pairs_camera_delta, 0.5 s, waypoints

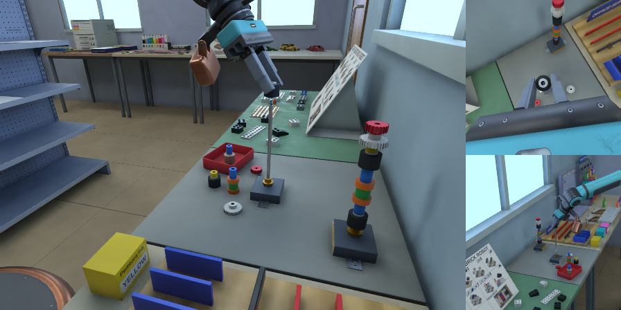R 73 -134 528, 50 86 7, -53 37 -76, 28. Camera 351, -2 -90 -43

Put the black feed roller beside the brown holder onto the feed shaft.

position x=+2 y=+104 z=+49 rotation rx=+0.3 ry=+0.2 rz=-0.4 grip=-5
